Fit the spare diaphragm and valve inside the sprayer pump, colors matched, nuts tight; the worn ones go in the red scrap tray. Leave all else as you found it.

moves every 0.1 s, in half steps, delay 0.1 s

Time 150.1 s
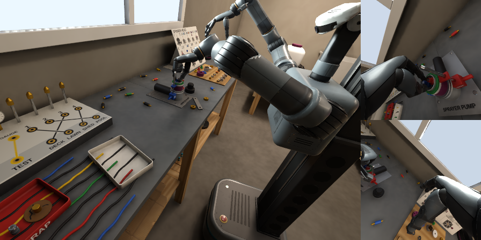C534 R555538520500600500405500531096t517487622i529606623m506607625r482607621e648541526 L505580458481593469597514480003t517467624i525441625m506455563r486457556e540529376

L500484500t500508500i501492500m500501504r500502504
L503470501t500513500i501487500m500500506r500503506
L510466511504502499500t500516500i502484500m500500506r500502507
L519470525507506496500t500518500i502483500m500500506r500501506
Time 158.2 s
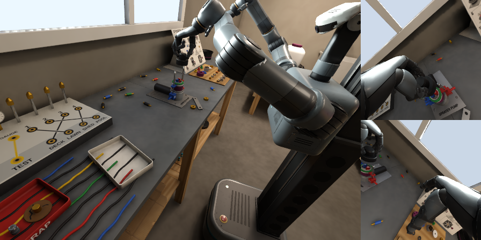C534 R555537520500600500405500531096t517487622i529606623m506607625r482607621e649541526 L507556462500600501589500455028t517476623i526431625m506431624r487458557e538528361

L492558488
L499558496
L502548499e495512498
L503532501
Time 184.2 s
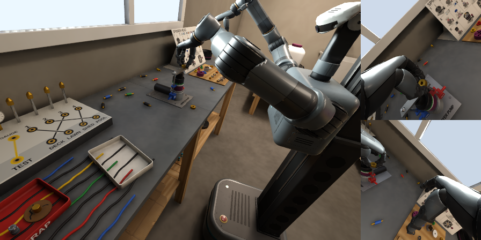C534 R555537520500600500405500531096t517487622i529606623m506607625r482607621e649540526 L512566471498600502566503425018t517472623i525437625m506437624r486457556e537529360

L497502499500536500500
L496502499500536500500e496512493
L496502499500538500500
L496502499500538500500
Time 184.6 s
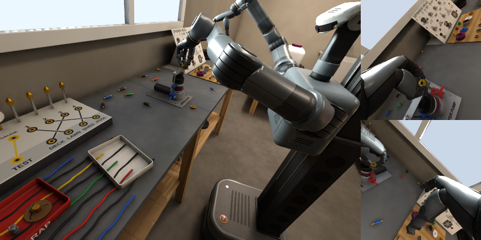C534 R555537520500600500405500531096t517487622i529606623m506607625r482607621e649541526 L512566471498600503544503410018t517472623i525437625m506438624r486457556e536532358

L496502499500538500500
L496502499500538500500
L496502501500534500500
L496502501502522499500
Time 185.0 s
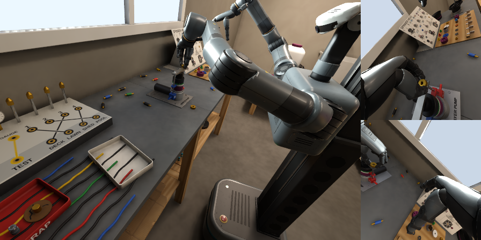C534 R555537520500600500405500531096t517487622i529606623m506607625r482607621e649541526 L512566471499600503517503402018t517472623i525437625m506438624r486457556e534536359

hold
hold
L496500501t500491498i500504499m500503499
L496500501498500501500t500497500i500501500m500501500
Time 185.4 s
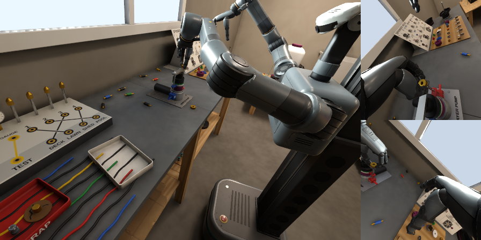C534 R555537520500600500405500531096t517487622i529606623m506607625r482607621e649541526 L512566471500600504511504401018t517472623i525437625m506438624r486457556e534537359

Lt500501500i500499500m500499500
Lt500501500i500499500m500499500
Lt500501500i500498500m500498500
L499500498502498499500t500502500i500497500m500497500
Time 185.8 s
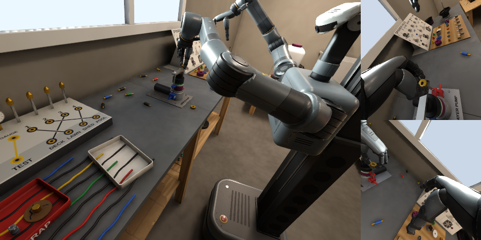C534 R555538520500600500405500531096t517487622i529606623m506607625r482607621e649541526 L512567471500600503511503401022t518474624i525436625m506437624r486457556e534537360

L508502487504486501500
L517504477507472502500e504480450
L529502486507468502500t500499500i500499500m500498500r500501502
L537502502502468499500
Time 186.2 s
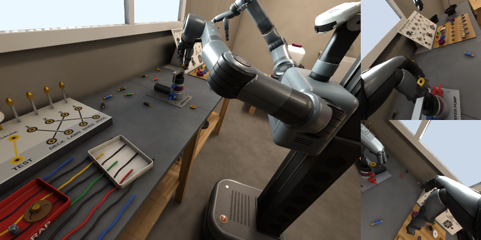C534 R554538520500600500405500531096t517487622i529606623m506607625r482607621e649540526 L513567469498600507525507403030t518476624i526430625m506428626r486457556e535534353

L529502522499466498500m500507498
L511500532498466501500m500510497
L487498530500466500500m500509497
L466498518500466500500m500502500r500501502
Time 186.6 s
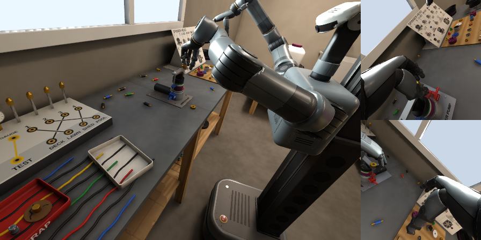C534 R555537520500600500405500531096t517487622i529606623m506607625r482607621e649540526 L517567474496600506548507412026t518474624i525432625m506433624r487458558e536530359

L459498504500466500500t499500500m500499501r500501505e509486520
L463500490500468500500m500497501r500501506
L466500476501474502500
L466502463499480503500t494495499
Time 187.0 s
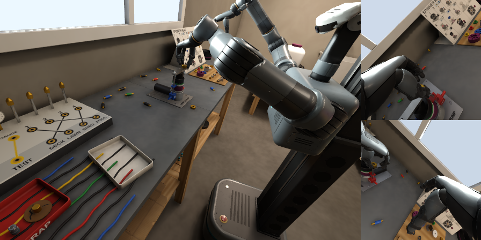C534 R556537520500600500405500531096t517487622i529606623m506607625r482607621e649541526 L511566474496600506567507427031t522480625i525432625m506433624r487459563e538528361

L479504457t493491498
R493502498 L503504459500496500500t495489498
R500500500 L526502483500500500500t500496499r500500501
L537500504t502500500r500500502
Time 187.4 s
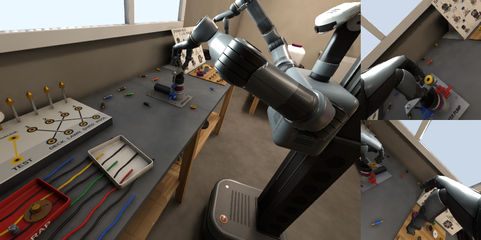C534 R554538520500600500405500531096t517487622i529606623m506607625r482607621e648541526 L508567466495600505573508432024t515473623i525432625m506432624r487459564e537528355

L536500517t502502501
R503500501 L534502526
R504500501 L532502527i499509498e505490526
L532500527i499509498
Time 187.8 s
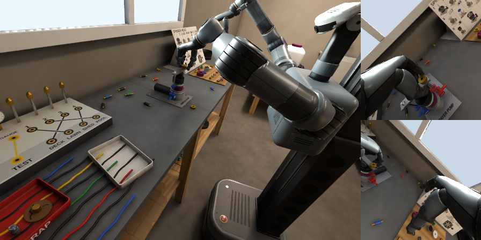C534 R554538520500600500405500531096t517487622i529606623m506607625r482607621e649540526 L514567469494600505573508432030t517474624i526428626m506428625r487459566e538526359

L520498529m500506499
L502498529i500500501m500509498
L478496516i500498501m500507499
R497500499 L463498504m500501500
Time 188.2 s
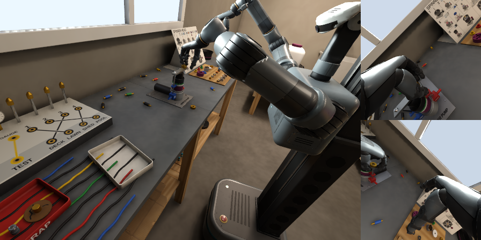C534 R555538520500600500405500531096t517487622i529606623m506607625r482607621e649540526 L517567476494600505572507431025t517474624i525434625m506433624r487459566e539527364

L463500492m500499500
L469500483m500498500
L467500473t498498499
R495500498 L467502461t494496499
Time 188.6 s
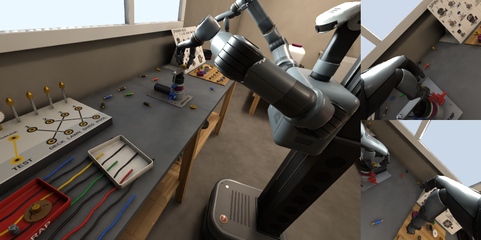C534 R556538520500600500405500531096t517487622i529606623m506607625r482607621e649540526 L511567475495600505572507431030t522479625i525432625m506432624r487459566e538528363

L479504452t492493498
L499506456t494489498e501494460
L523504481t499496499e505490477
R508498504 L537498509t501500500
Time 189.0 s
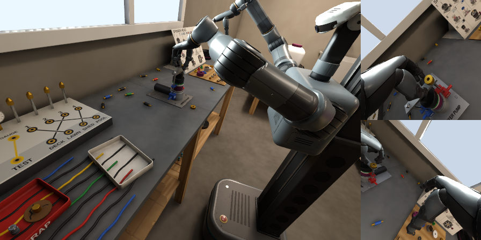C534 R554538519500600500405500531096t517487622i529606623m506607625r482607621e648541526 L508568465495600505573508432025t515473623i525432625m506432624r487459566e538527355

L537498521t502502501
L537500528
R504500501 L534500526i499508498
L532500525i499508498
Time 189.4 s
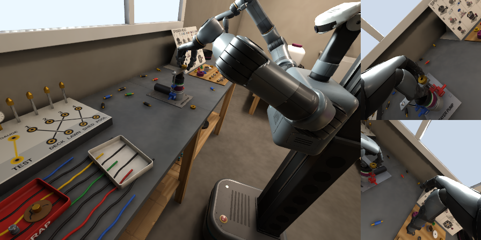C534 R554538520500600500405500531096t517487622i529606623m506607625r482607621e649540526 L514568469494600505573508432031t517475624i526428626m506428625r487459566e538526359

R504498499 L518498528m500507499
L502498529i500500501m500510498
L479498518i500498501m500507498
R497500499 L463498504m500501500
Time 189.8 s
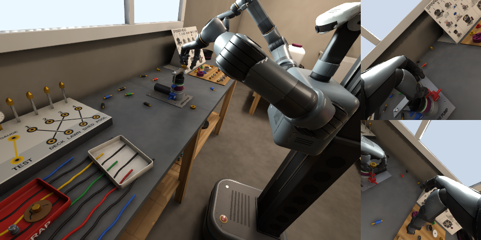C534 R555537520500600500405500531096t517487622i529606623m506607625r482607621e649540526 L517567476494600505572507431026t517475624i525433625m506433625r487459566e538527364

L461500490m500498500
R499500498 L468500481
R499500498 L469500471e498498475
L468502462t494496499
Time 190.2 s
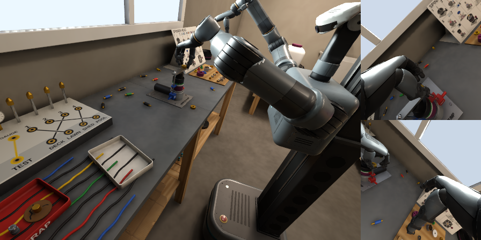C534 R556537520500600500405500531096t517487622i529606623m506607625r482607621e649541526 L511567474495600505572507431031t522479625i525432625m506432624r487459566e538528362

R492500496 L478502455t492492498
L501504460t494489498
L525502481t499496499
R507498502 L538500506t501500500
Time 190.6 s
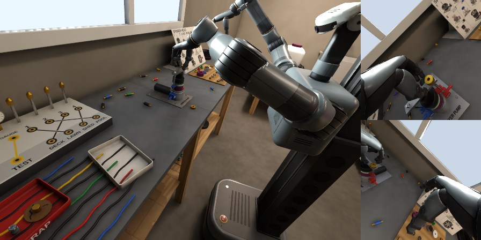C534 R554538520500600500405500531096t517487622i529606623m506607625r482607621e648541527 L508568465495600505573508432025t514473623i525432625m506432624r487459566e537528355

L537500521t502502500
R503500501 L535502528t502502501i500505499
L532500527i499509498
R504498501 L532498525i499509498
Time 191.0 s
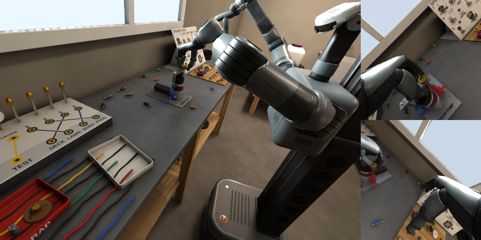C534 R554538520500600500405500531096t517487622i529606623m506607625r482607621e649540526 L514568469494600505573508432030t516474623i526428625m506428625r487459566e538527359

L520498527m500507499e505492528
L502498529i500500501m500510498
R501500497 L479498518i500498501
R497502497 L463498504m500501500
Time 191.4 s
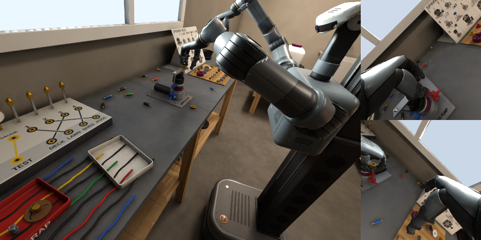C534 R555537520500600500405500531096t517487622i529606623m506607625r482607621e650540526 L517567476494600505572507431025t517475624i525434625m506433624r487459566e539527364

L461500490i500499500
L466500482m500498501
R499498498 L469500471t497498499
L468502462m500499500
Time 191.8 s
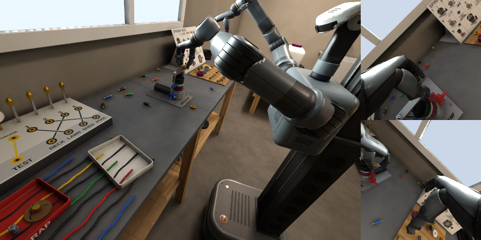C534 R556538520500600500405500531096t517487622i529606623m506607625r482607621e649540526 L511567474495600505572507431030t523479625i525432625m506433625r487459566e538528362

L478504455t492492498
L498504456t494489498
L510502475t499496500
L511500496
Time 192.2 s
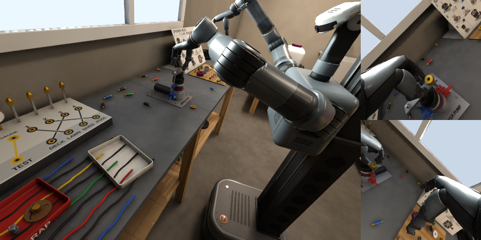C534 R554538520500600500405500531096t517487622i529606623m506607625r482607621e648540526 L508568465495600505573507432025t515473623i525432625m506432625r487459566e537528354

R503500503 Lt502502501
R501500502
R500500500
hold
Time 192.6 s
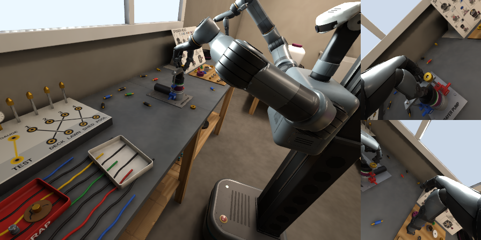C534 R555538520500600500405500531096t517487622i529606623m506607625r482607621e649540526 L509568466495600505573507432026t516474624i525432625m506432625r487459566e537528355

hold
hold
R499500498 L500498500
L500498500
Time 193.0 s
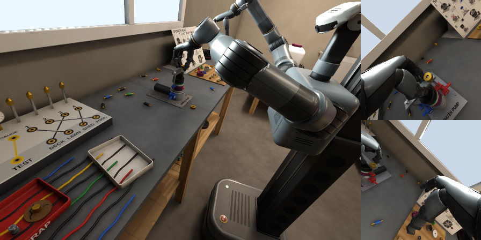C534 R555538520500600500405500531096t517487622i529606623m506607625r482607621e649540526 L509568466495600505572507431026t516474624i525432625m506432625r487459566e537528355

hold
hold
L515500506e504490505
L530500513
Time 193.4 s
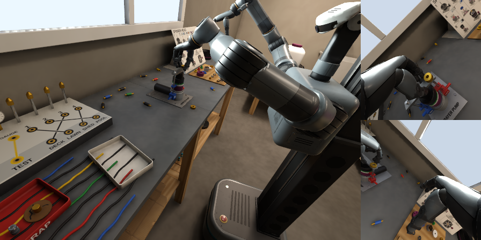C534 R555538520500600500405500531096t517487622i529606623m506607625r482607621e649540526 L509568466495600505573507432026t516474624i525432625m506432625r487459566e537527355

L534500520
L536502524
L531500523i499508499
L529500524i499508498
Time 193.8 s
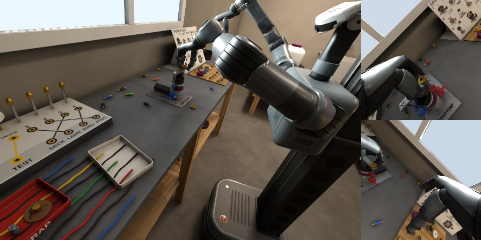C534 R554538520500600500405500531096t517487622i529606623m506607625r482607621e649540526 L514568470494600505573508432030t517474624i526428625m506427626r487459566e538526359

L518498528i500504499m500508498
L502498529i500499500m500510497
L479498518
L463498504m500501500
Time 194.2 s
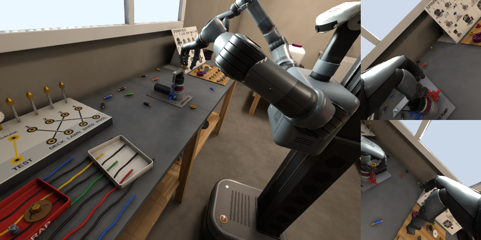C534 R555538520500600500405500531096t517487622i529606623m506607625r482607621e649540526 L517567476494600505572507431025t516474624i525433624m506433624r487459566e538527365

L463500492m500498501
L469500483
L469500473t498498499e498498477
L468502462t495497499
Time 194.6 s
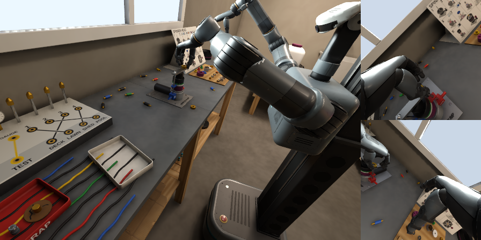C534 R556537520500600500405500531096t517487622i529606623m506607625r482607621e649540526 L511567475495600505572507431030t522478625i525432625m506432625r487459566e538528363

R492500496 L477502453t492494498
L498504456t493489498
L523504480t498495499
R506500504 L538500506500498500500t501499500
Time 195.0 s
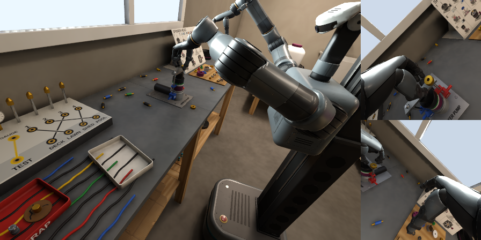C534 R554538519500600500405500531096t517487622i529606623m506607625r482607621e648540526 L508568466495600505573508432025t515473623i525432625m506432625r487459566e537528355

L538498523500490500500t502501501
L536500532499482498500t502502501
R504498501 L533500533500474500500i499508499
L527500535500470500500i499508499e518480557
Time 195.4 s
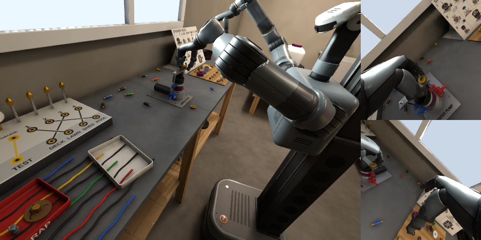C534 R554538520500600500405500531096t517487622i529606623m506607625r482607621e649540526 L514568470494600505580507440030t517474624i526429625m506428626r487459566e539526362

L510498535500468500500i500503499m500507498
L490496531498466501500i500499500m500508498
R499500498 L470498512500466500500
R495502498 L459500491500466500500m500501500
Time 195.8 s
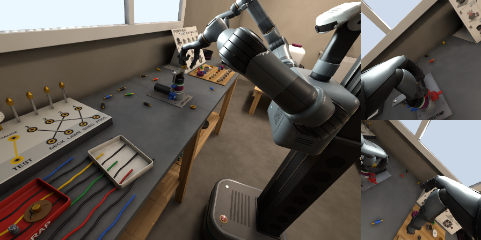C534 R556537520500600500405500531096t517487622i529606623m506607625r482607621e649540526 L515568477494600503592507461026t517475624i525433624m506433624r487459566e542524374

R497500497 L464498474500466500500m500499500
L478498472500468500500
R501498497 L490498476499474503500
L497500484499482504500t494497499
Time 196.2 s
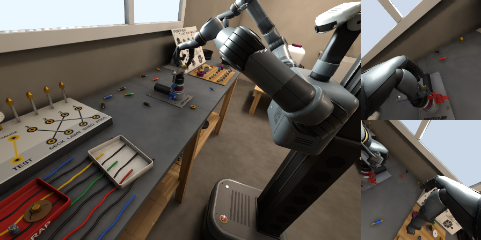C534 R555538521500600500405500531096t517487622i529606623m506607625r482607621e649540526 L509567474493600502598507484029t522478624i525432625m506432624r487459566e543523376

L502502489500482506500t493495498
R496498495 L507502489498480507500t492495498
L509504490498478507500t491495498e513490519
L508502493500480506500t492496499
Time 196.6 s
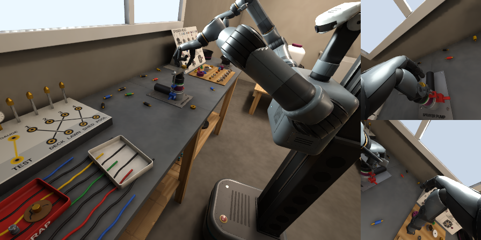C534 R555538520500600500405500531096t517487622i529606623m506607625r482607621e648541526 L511568472489599501599511499028t519476623i525432625m506432624r487459566e545522380

R499500498 L507502495499484504500t495495499
R500500500 L504502499499490503500
hold
Lt501497500
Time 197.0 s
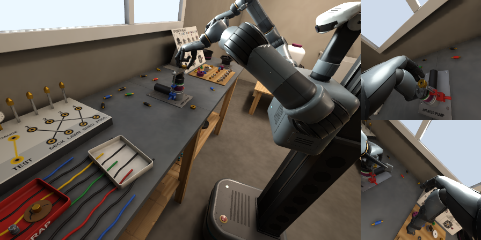C534 R555538520500600500405500531096t517487622i529606623m506607625r482607621e649540526 L512568471486599499599514510025t512474623i525432625m506432624r487459566e547522382

R502500499 L500500500t502498500
Lt503498500
R500500500 Lt504498500
Lt504498500
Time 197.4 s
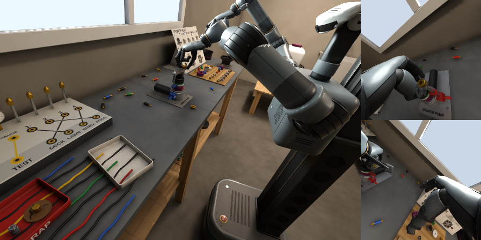C534 R555537520500600500405500531096t517487622i529606623m506607625r482607621e649540526 L512568471486599499599514509025t513473623i525432625m506432624r487459566e547522382

Lt504498500
R497500499 L499500498
Lt502499500
hold
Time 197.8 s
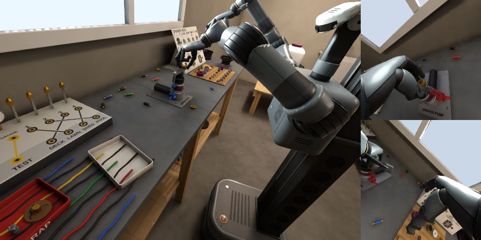C534 R555538520500600500405500531096t517487622i529606623m506607625r482607621e649540526 L512568472486599499599514509025t517473623i525432625m506432624r487459566e547522382

hold
hold
Lt500500501
L497502499
